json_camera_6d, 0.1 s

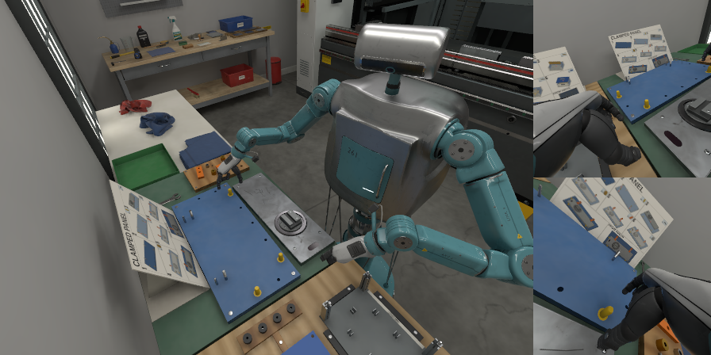R -161 28 1174, 4 78 63, -92 27 -27, 58, tips 15 -3 125, 15 95 126, 6 44 74. L 204 232 817, -14 39 91, 91 -32 27, 36, tips 15 -12 124, 15 -82 125, 6 -44 74. Base. Camera 828, -7 -76 -65
{"right": {"position": [-0.161, 0.028, 1.174], "rotation": [0.383, 0.566, -0.730, -0.923, 0.270, -0.275], "gripper": 0.058, "thumb": [0.015, -0.003, 0.125], "index": [0.015, 0.095, 0.126], "middle": [0.006, 0.044, 0.074]}, "left": {"position": [0.204, 0.232, 0.817], "rotation": [-0.393, -0.867, 0.307, 0.910, -0.317, 0.269], "gripper": 0.036, "thumb": [0.015, -0.012, 0.124], "index": [0.015, -0.082, 0.125], "middle": [0.006, -0.044, 0.074]}, "base": [0.000, 0.000, 0.000]}

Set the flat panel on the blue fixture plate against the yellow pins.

{"right": {"position": [-0.141, 0.000, 1.198], "rotation": [0.409, 0.458, -0.789, -0.906, 0.306, -0.292], "gripper": 0.043, "thumb": [0.015, 0.008, 0.125], "index": [0.015, 0.085, 0.126], "middle": [0.006, 0.044, 0.074]}, "left": {"position": [0.211, 0.235, 0.866], "rotation": [-0.344, -0.873, 0.347, 0.933, -0.277, 0.227], "gripper": 0.036, "thumb": [0.015, -0.012, 0.124], "index": [0.015, -0.083, 0.125], "middle": [0.006, -0.044, 0.075]}, "base": [0.000, 0.000, 0.000]}
